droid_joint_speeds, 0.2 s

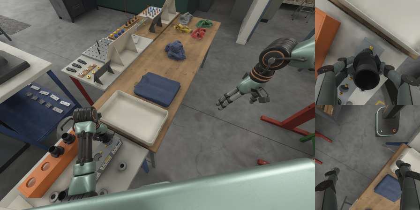R joints -17 117 123 -77 61 123, 395 -395 421, 0 0 -100, 0 100 0, 126, tips 0 -75 146, 12 74 147, -12 74 147. L joints 4 -1 102 -1 -105 83, 438 234 178, 0 1 -100, -11 -99 -1, 54, tips 0 35 145, 12 -36 147, -12 -35 146. Torso joints 924. Base. Camera 126 -12 874, 56 -9 -82, -16 -99 0

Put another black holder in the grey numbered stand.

[-0.01, 0.01, 0.00, 0.01, -0.01, 0.00, 0.00, 0.000, 0.000, 0.000, 0.000, 0.000, 0.000, 0.000, 0.000, 0.000, -0.07, -0.01, -0.37, -0.03, 0.45, 0.01, 0.69, 0.000, 0.000, 0.000, 0.000, 0.000, 0.000, 0.000, 0.000, 0.000, 0.000, 0.000, 0.000, 0.00]
